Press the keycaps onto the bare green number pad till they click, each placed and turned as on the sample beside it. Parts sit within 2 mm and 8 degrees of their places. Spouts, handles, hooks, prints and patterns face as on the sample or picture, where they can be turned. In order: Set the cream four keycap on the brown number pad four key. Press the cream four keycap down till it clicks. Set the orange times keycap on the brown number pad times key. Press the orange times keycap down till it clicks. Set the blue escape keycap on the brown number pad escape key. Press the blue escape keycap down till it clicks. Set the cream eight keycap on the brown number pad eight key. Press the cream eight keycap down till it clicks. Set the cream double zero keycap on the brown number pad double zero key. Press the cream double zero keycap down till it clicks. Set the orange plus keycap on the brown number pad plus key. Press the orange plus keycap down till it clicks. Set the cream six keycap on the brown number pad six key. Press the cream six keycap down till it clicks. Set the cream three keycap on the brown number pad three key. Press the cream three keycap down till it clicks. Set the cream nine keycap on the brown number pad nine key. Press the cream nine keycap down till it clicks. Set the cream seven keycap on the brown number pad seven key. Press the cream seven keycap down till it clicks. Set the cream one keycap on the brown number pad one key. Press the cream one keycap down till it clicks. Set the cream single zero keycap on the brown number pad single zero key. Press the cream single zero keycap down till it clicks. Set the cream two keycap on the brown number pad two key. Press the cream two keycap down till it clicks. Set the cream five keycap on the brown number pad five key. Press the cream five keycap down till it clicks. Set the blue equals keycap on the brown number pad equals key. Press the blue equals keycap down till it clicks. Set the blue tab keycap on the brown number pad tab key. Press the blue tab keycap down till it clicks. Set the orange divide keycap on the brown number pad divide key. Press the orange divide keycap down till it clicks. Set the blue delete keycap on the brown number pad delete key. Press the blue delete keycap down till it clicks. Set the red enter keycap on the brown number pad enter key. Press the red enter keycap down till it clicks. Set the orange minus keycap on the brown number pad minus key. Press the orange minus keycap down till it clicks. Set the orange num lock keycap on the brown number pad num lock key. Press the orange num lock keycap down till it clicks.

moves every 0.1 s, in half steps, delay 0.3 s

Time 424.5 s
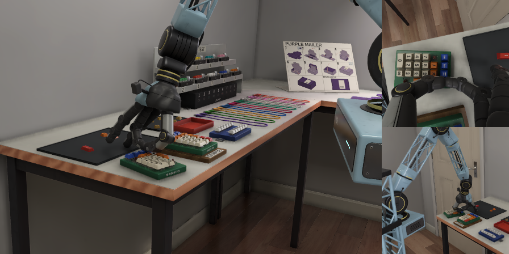C514 R471578502474593474429500570000t500489655i530605671m500507658r470605671e541412500

R490474505498490500500t500493502i500516490m500507501r500511493
R480472505498478500500t500490502i500522484m500512501r500516489
R473480510500466500500t500492501i500515489r500516489
R467494511500462498500t500495500i500510492r500511491
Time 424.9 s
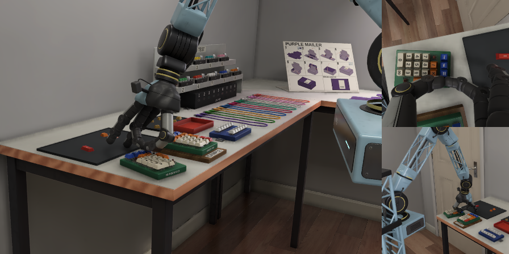C514 R470576503474593474427499569000t500488657i530604672m500508659r470605671e541412500

R467500512500462498500
R469502512500462500500
R467502512500462500500
R469502510498464500500
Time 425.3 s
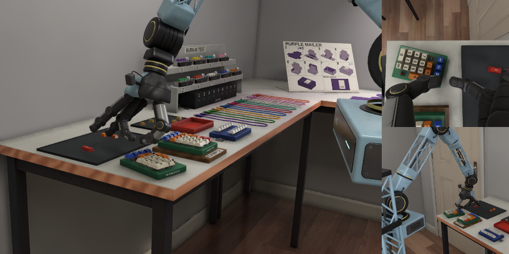C514 R465573505481593468414500551016t500479658i530624657m500519660r470623659e539413499

R467502511498464500500
R469502512500462500500
R467502512500462500500
R467502511500464500500
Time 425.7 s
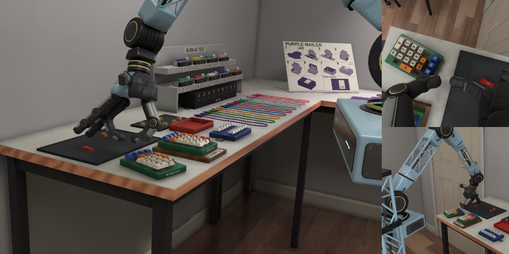C514 R458573507492593463403501522017t500479657i530625657m500519660r470624657e531421503

R469502510500464500500
R469502510500462500500
R467502511500462500500
R467502511500464500500
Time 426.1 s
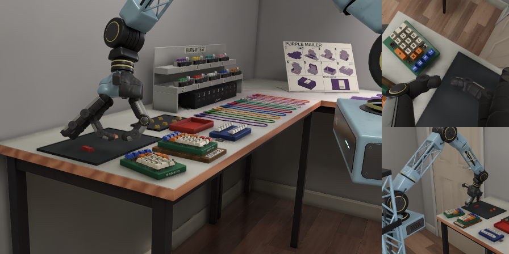C514 R452574509501593462400501499017t500479657i530625657m500519660r470624657e526426504

R467502511502464500500
R469502512502462500500
R469502512500462500500
R469502510500464500500
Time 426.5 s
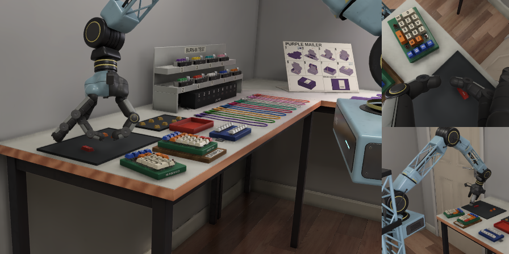C514 R446574511511593464404501472017t500479657i530625657m500519660r470624657e520433506

R467502511500464500500
R467502511500462500500
R469504512502464498500
R473506510502468500500
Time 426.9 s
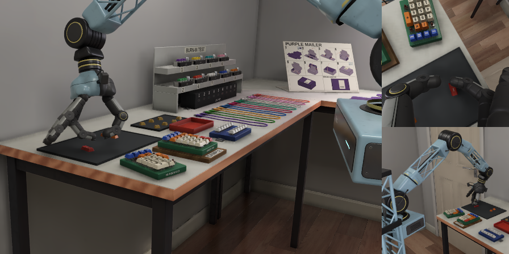C514 R438574514521593469417501445017t500479657i530625657m500519660r470624657e512442506

R478510506500474500500
R486516505500484500500
R492518505500492500500
hold
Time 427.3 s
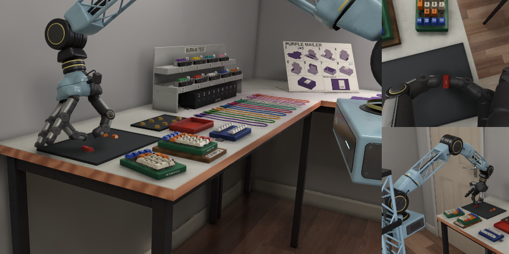C514 R433575516529593475432502427017t500479657i530625657m500519660r470624657e507450506

hold
R500500500
hold
hold
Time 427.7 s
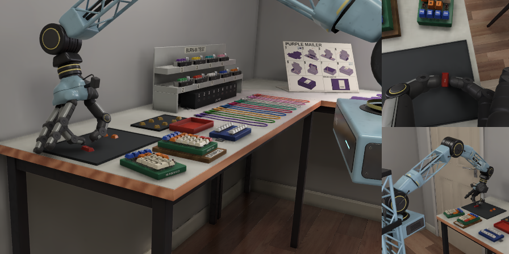C514 R432578517530593476434502424017t500479657i530625657m500519660r470624657e505452506

hold
R500504498
R500512498
R502522496500498500500
R502526498
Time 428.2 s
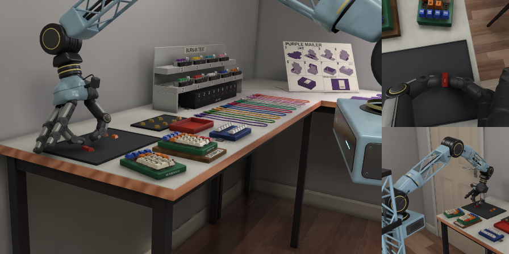C514 R432578517529593476434502425017t500479657i530625657m500519660r470624657e505452506

R500520498
R498510500
R500504500
hold
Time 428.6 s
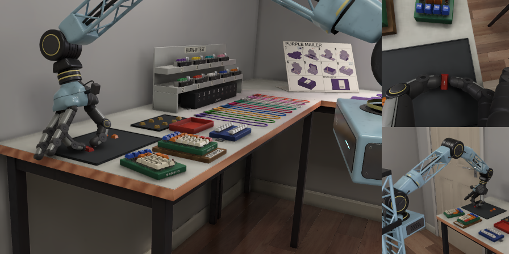C514 R432582516530593477435502424017t500479657i530625657m500519660r470624657e504454506

Rt500499501
Rm500501501
Rt500502501m500499501
R500504500498500502500t500505501m500496501
R500504500496500504500
Rt500504500m500495500
R502506500t500499500m500499500
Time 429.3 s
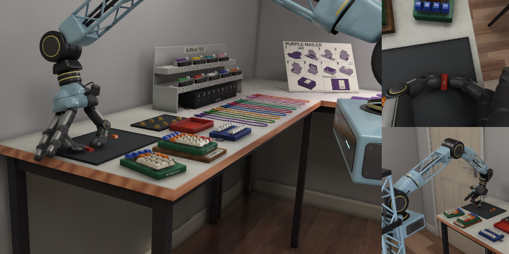C514 R432583516529593477435501424015t500480658i530625657m500518660r470624657e504455506

R502510500t500499499i500497502m500497498r500496503
R502514500i500495504r500495504
R502518500i500495504r500495504
R502522500i500492506r500496503
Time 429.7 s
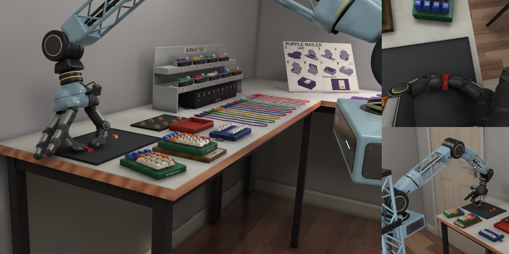C514 R432583516527593475435499424011t500482657i530624658m500516660r470623658e505454507

R502522502r500496503
Ri500494505r500496503
R502518502
R502516502i500497502r500497503
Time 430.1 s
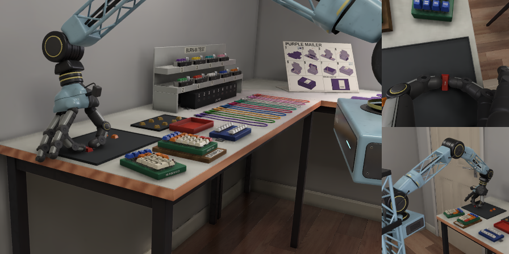C514 R432583516527593476435499424012t500481655i530615664m500516658r470618662e505454507

R502514502i500499500r500497503
R502510502
R502508502i500500499r500497502
R502506502
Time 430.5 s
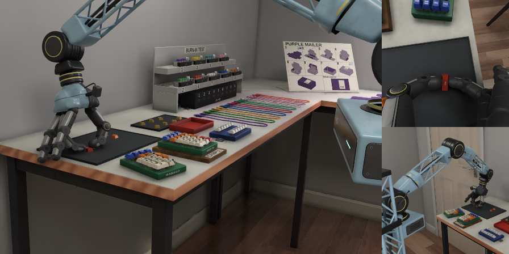C514 R432583516527593476435499424012t500481655i530612667m500516658r470615665e505454507

R502504502
R502502502
R502498502
R502496500t500501501i500500501
R500492500
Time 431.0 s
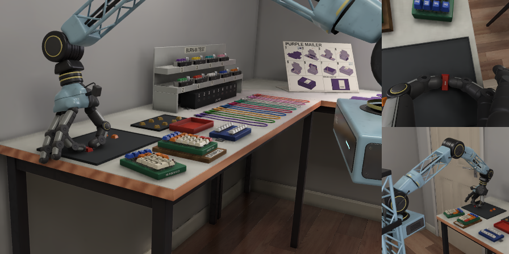C514 R432583516527593476435499424011t500482656i530611666m500516659r470611667e505454507

R500488500
R500484500
R502482500
R500482500t500502499
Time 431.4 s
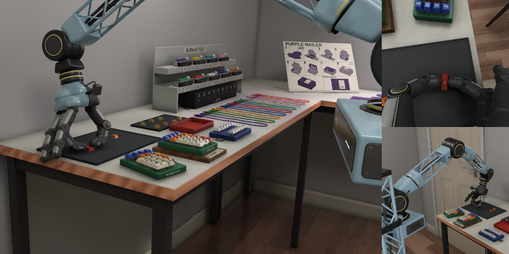C514 R432582516528593475435499424011t500481658i530612667m500515659r470611667e505454507

R500488500
R500494500
hold
hold
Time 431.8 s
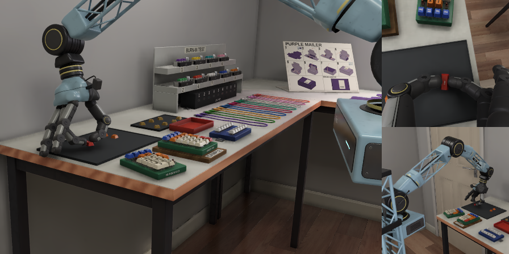C514 R432578516527593475435499424011t500481658i530611667m500515659r470611667e506451507

hold
R500490500498494500500
R500482500500486500500
R498482500500476500500
R500492500500468500500
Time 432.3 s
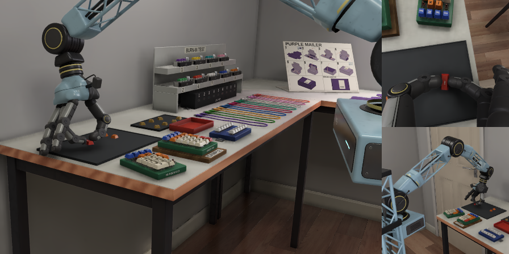C514 R432577516528593475436499423011t500481658i530611667m500515659r470611667e507451507

R500498502500464498500
R500500502500462500500
R498500500502462500500
R500500500502462500500
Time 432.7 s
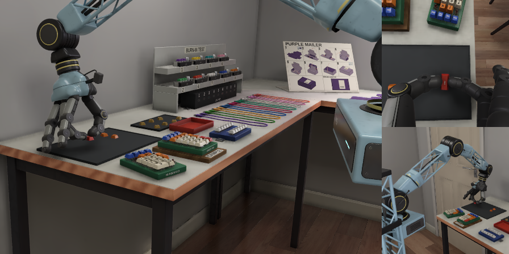C514 R432575517532593480450499413011t500481658i530611667m500515659r470611667e506451506

R498500500502462500500
R498500500500462500500i500499501m500498500r500499501
R500500502500462500500
R500500502502462500500i500498501r500498501
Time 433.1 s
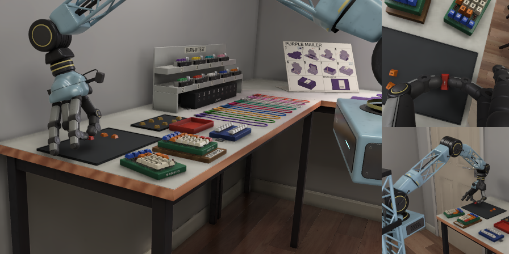C514 R432575517536593492479499402011t500481658i530611667m500515659r470611667e504452503

R498500500502462500500t500502499i500499500m500497499
R498500498502464500500
R500500500500464500500
R500500502500462500500
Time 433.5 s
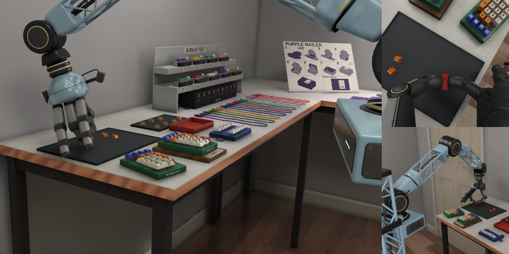C514 R432575518537593501503500400011t500482657i530610669m500516660r470609668e504451501

R498500502502462500500
R500500500502462500500
R500500500502462500500
R500500502500462500500
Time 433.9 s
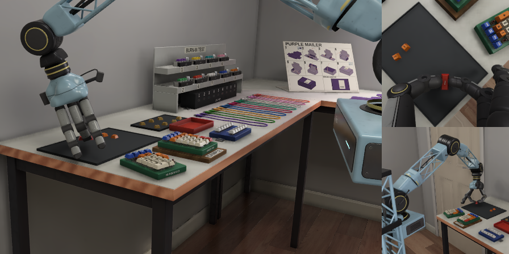C514 R432575518536593511529500404011t500482658i530610668m500516660r470609668e504449499

R498500502500464500500
R498498502500464500500
R500498500500462502500
R500500500500462502500
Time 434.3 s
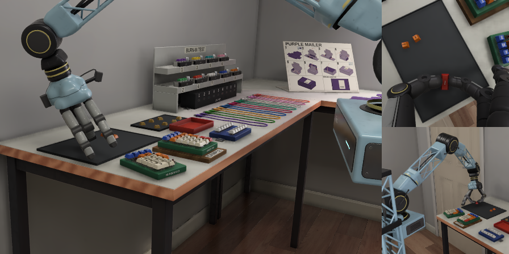C514 R431576518531593521554500416011t500482658i530610668m500516660r470609668e505447497

R500500502500462500500
R498500502502464500500
R498500502502464500500
R498500500500462502500
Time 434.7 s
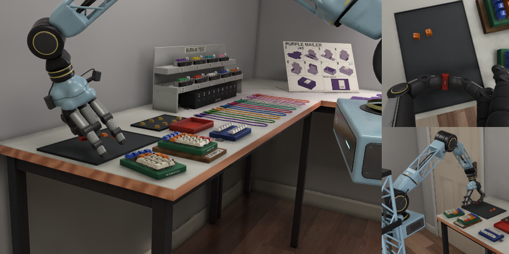C514 R431575519524593528574501433011t500482658i530610668m500516660r470609668e507443496

R500500502500462502500
R500500502500462500500
R498500500500462500500
R498502500500464500500
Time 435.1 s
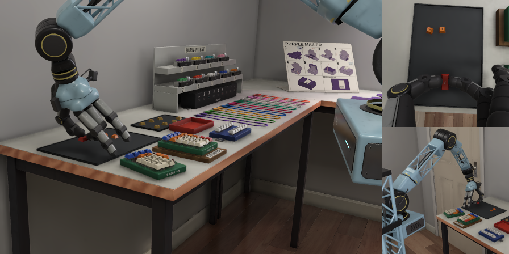C514 R430576520514593535591502459011t500482658i530610668m500516660r470609668e510438496

R500502500500468502500
R500506500500472502500
R500514502498482500500
R500518502498490500500
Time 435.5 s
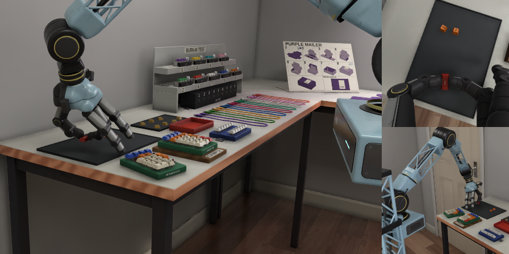C514 R430576520505592538599502483011t500482658i530610668m500516660r470609668e513435496

R500512502500496500500
hold
hold
hold
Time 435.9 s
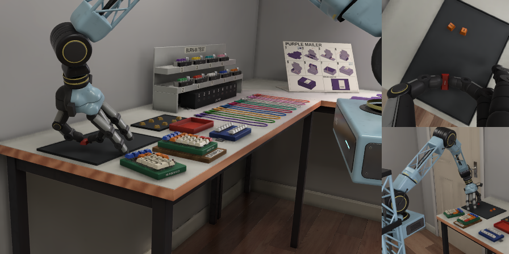C514 R430578520501593537600502492011t500482658i530610668m500516660r470611667e513435497

R498506500498500498500
R498510500498500496500
R498516502495500492500
R500518500495500490500
R500518500495500492500
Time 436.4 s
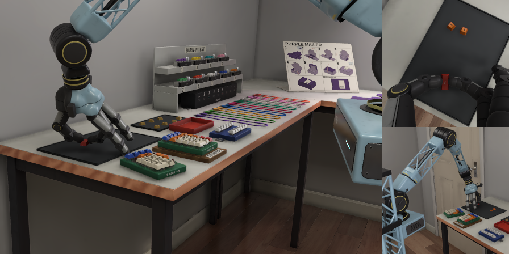C514 R430579520502593537600501492011t500482658i530610668m500516660r470611667e513436498

R498512500
hold
hold
hold
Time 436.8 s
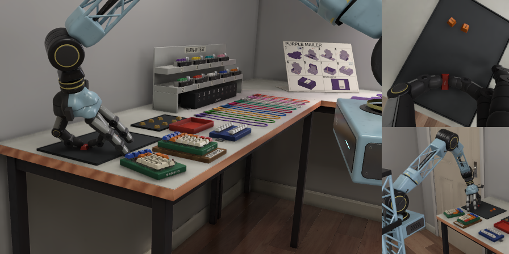C514 R430582520509594534599493492011t500482658i530610668m500516660r470613666e510441501

Rt500501499m500498499r500498501
Rt500501500m500499500r500499500
Rt500499500m500501500r500499500
Rr500499501
Rt500498500m500502500
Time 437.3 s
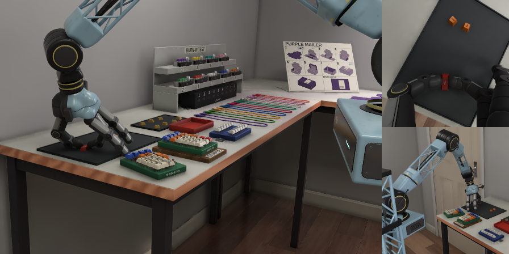C514 R429582520509594534600493493011t500482657i530610668m500516660r470613665e510441501

Rt500497500m500502500
Rt500497500m500502500
Rt500497500m500502500
Rt500499500
Rr500498502
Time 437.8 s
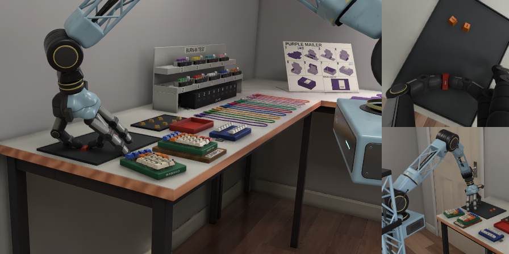C514 R429582520509594534600494492015t500479657i530610668m500518660r470614665e510441501

R500498500
R500494500r500497502
R500488500r500498501
R500480500
R500478500r500499501
R500482502i500505496r500505497
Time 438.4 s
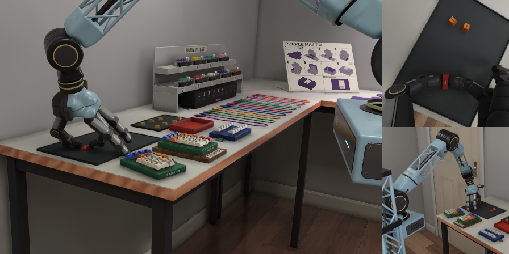C514 R430581520508594534600494492018t500478657i530610668m500519660r470613666e511440500

Ri500510493r500508494
Ri500510493r500509493
Ri500508494r500507494
Ri500505496r500505496
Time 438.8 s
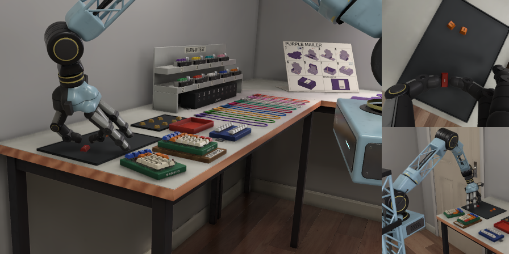C514 R430578520508594534600494492018t500478657i530612666m500519660r470615665e512438500

Ri500504497
Rr500501499
Ri500501499
hold
Rr500501499
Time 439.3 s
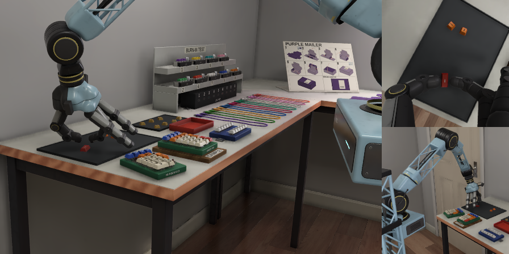C514 R430578520508594534600494492018t500478657i530624658m500519660r470625657e512438500

R500494500500504500500i500503497
R502484498500510500500
R500480498500518500500
R502486500500530500500
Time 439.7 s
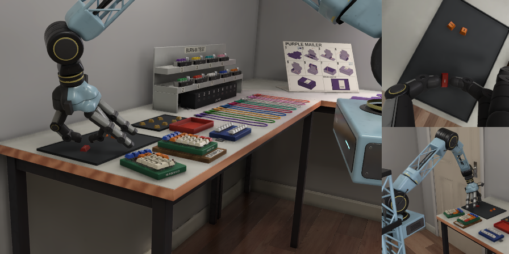C514 R430578520508594534600494492018t500478657i530622660m500519660r470624657e512438500

R500496502500536500500
R500500500500540500500
R500500498502540500500
R500500498502540500500
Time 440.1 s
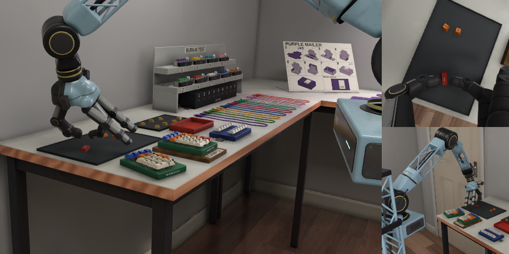C514 R430575520512594533598495480018t500478657i530622659m500519660r470624657e512438499

R502500500502538500500
R502500502500538502500
R500500498500538502500
R500498498502540500500
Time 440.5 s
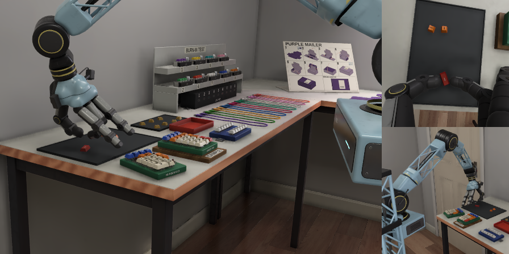C514 R430575519522594528586495450018t500478657i530622659m500519660r470624657e508442498

R500500498502538500500
R500500500500538500500
R502500500500538500500
R500500500502540500500
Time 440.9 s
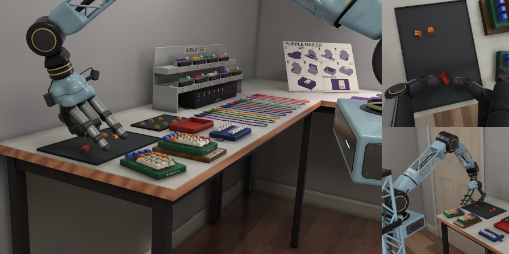C514 R430575519528593522569496428018t500478657i530622659m500519660r470624657e506445498

R500500498502540500500
R500500500500538500500
R502500500500538500500
R500500500500538500500
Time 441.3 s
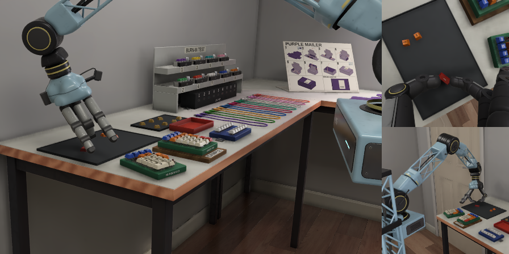C514 R431575519532593515550497413018t500478657i530622659m500519660r470624657e505447499

R500500498502538500500
R500500500502540500500
R500500500500540500500
R500500500500538500500
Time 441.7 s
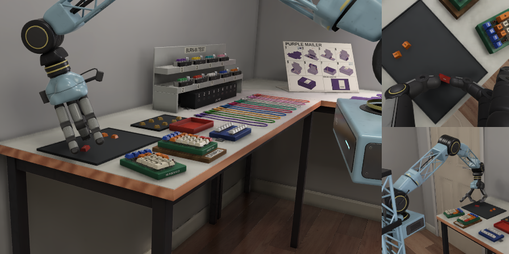C514 R430575518535593505521497402018t500478657i530622659m500519660r470625657e504450500

R500500500500538500500
R502500498500538498500
R502500500500540498500
R500500500502540500500
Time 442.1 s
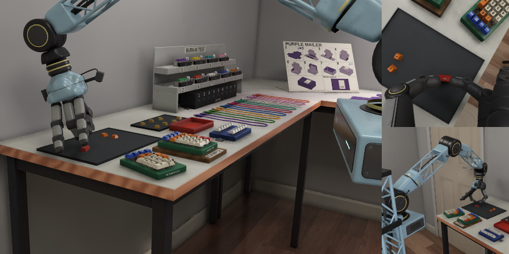C514 R430575518535593496493498400018t500478657i530622659m500519660r470624657e504452502

R498498500502538500500
R500498500500538500500
R500500500500538500500
R500500500500540500500
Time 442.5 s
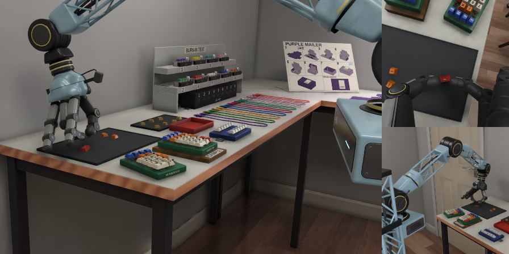C514 R430575518534593487468499405018t500478657i530622659m500519660r470624657e504452503

R500500498500540500500
R500500500500538498500
R500498502500538498500
R498498500500538500500
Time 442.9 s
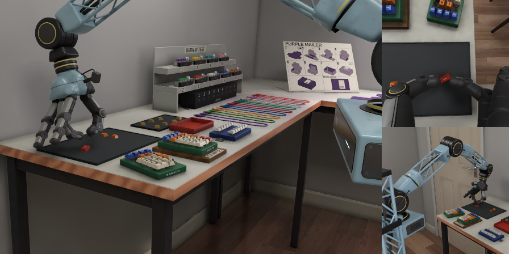C514 R430575517529593479443499418018t500478657i530622659m500519660r470625657e505451505

R500500500500540500500
R500500500500540500500
R500500500500538500500
R500500500500538500500
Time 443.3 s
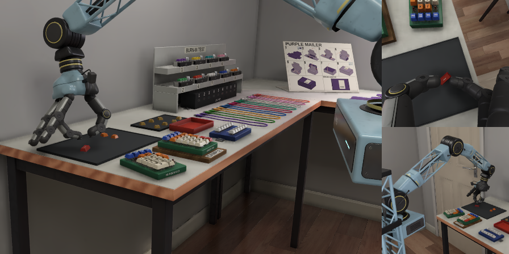C514 R430575517524593472423500437018t500478657i530622659m500519660r470625657e507450506

R500500500500538500500
R500498500500540498500
R500498500500540498500
R500500500500538500500
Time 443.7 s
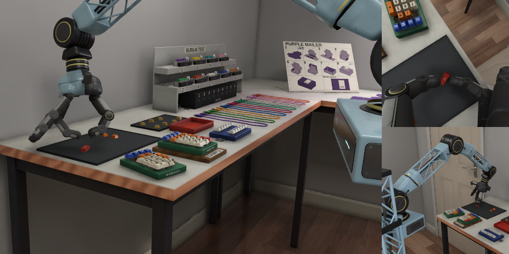C514 R430575517514593466407501464018t500478657i530622659m500519660r470625657e510446507

R500502500500536500500
R500504502500532500500
R500510502500524500500
R500516500500514500500
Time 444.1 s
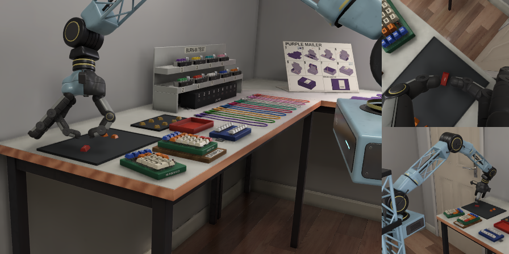C514 R429575517506593463401502488018t500478657i530622659m500519660r470625657e512443507

R500516498498506500500
hold
hold
R500498500
